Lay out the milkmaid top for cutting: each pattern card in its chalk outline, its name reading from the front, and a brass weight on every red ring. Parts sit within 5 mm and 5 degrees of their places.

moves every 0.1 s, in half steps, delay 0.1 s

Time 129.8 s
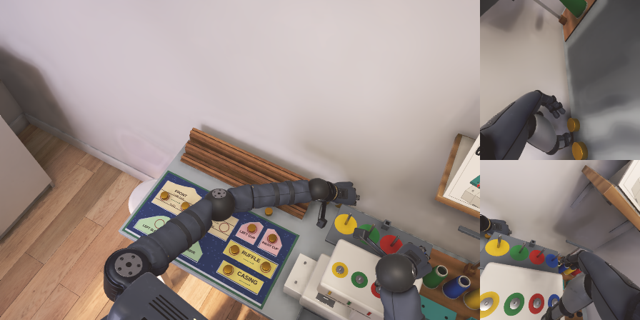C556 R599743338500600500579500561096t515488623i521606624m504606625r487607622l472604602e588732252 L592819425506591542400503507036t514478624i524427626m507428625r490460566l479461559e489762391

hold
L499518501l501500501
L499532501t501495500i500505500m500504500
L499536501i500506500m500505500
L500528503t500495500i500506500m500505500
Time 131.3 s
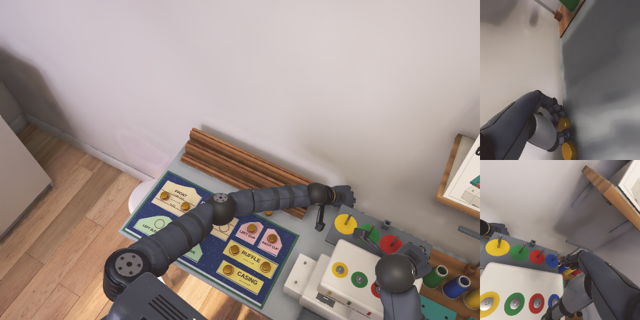C556 R599743339500600500579500561096t515488623i521606624m504606625r487607622l472604602e588732252 L591823425505591542400503506021t515472624i524436626m507435625r490460562l479460556e488764391

L438450468499512501500t501489497r500500497l500500498
L414464460499516501500t501488497i499507498m499506498r500500497l500500498e396494564
L403478457497518500500t501486496r500499497l500499498e392492557
L398490461497518500500t501485496m500507497l500499498
L395496466499520501500
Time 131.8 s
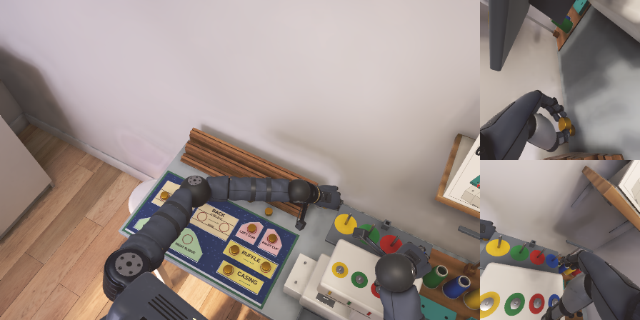C556 R599743339500600500579500561096t515488623i521606624m504606625r487607622l472604602e588732252 L572813416510591540402503519021t515472624i524437625m506435625r490460558l479460553e462762406

L393500476499520501500r499499499l500499499
L390504482499520501500l500499499
L390506487500522500500
L390508490500522500500r500498499
L390510490499522501500
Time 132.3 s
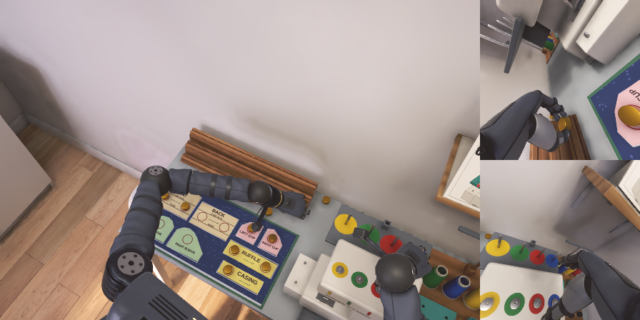C556 R599743339500600500579500561096t515488623i521606624m504606625r487607622l472604602e588732252 L544814411518591538407503537021t515472624i524436625m507435625r490458557l478458551e432759411

L391510489499522501500
L391510489499522501500
L392510486500520500500
L392510483500520500500
L392512483499522501500
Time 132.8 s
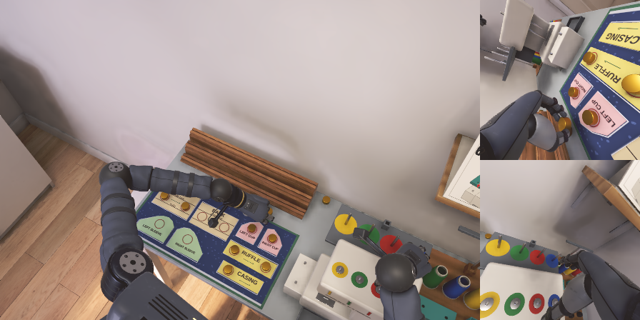C556 R599743339500600500579500561096t515488623i521606624m504606625r487607622l472604602e588732252 L515816408525591534416503554021t515472624i524436625m507435625r490457556l478458551e405749406

L395514483500522500500
L402518482500520500500
L421516486500516500500
L445512491500510500500
L473506495499506501500
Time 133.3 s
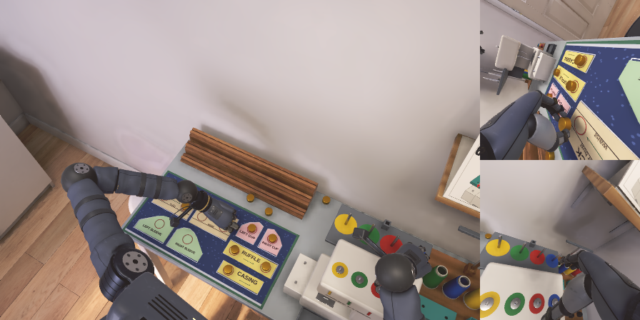C556 R599743339500600500579500561096t515488623i521606624m504606625r487607622l472604602e588732252 L490820403530591529426503568021t515472624i524436625m507435625r490457556l478458551e390739399

L492502497
hold
hold
L500510500
L500520500501500499500t501489497i499506498m499505498
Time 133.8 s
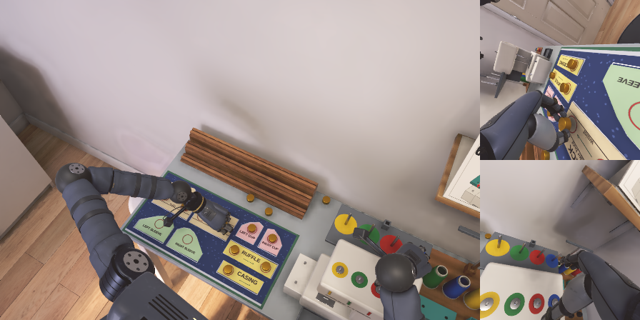C556 R599743339500600500579500561096t515488623i521606624m504606625r487607622l472604602e588732252 L488821403530591528428503569021t515472624i524436625m507435625r490457556l478458551e390738399

L500516500t500496499i500502499m500502499
L500506500t500501500i500499500m500499500
Lt500502500i500498500m500498500
Lt500503500i500497500m500497500
Lt500503500i500496500m500497500
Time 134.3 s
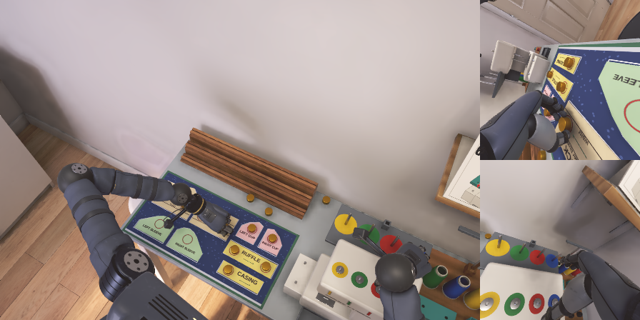C556 R599743339500600500579500561096t515488623i521606624m504606625r487607622l472604602e588732252 L488824403531591529428503569025t515474624i525435625m506434625r490457556l478458551e390739399

Lm500497500
Lt500501500i499497500r500500503l500501501
Lr500501504l501502505
Lr500504505l500501504
Lr500502506l501502504
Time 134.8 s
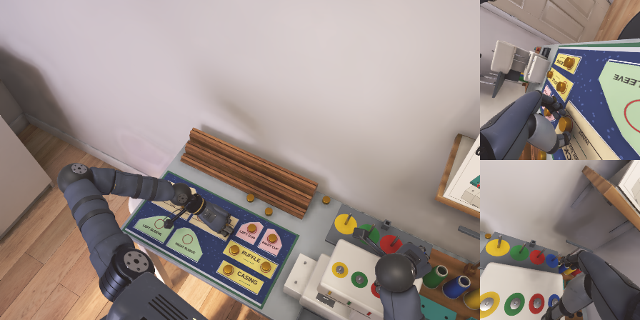C556 R599743339500600500579500561096t515488623i521606624m504606625r487607622l472604602e588732252 L488824403531591529428503569031t515476624i524430625m507430625r490458559l478460554e390739399

Lr500500504l501502503
Lr500499503l501501503
Lr500500502
hold
Ll500500501
L503498500r500500501
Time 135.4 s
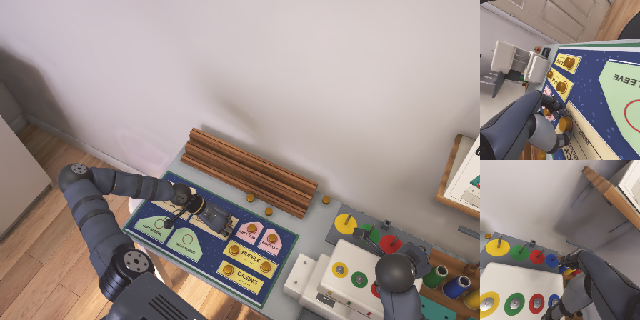C556 R599743339500600500579500561096t515488623i521606624m504606625r487607622l472604602e588732252 L488824403531591529428503569032t515476624i524430625m507430625r490460565l479461559e390739399

hold
hold
L500500500500502500500
hold
L503488500500500500500
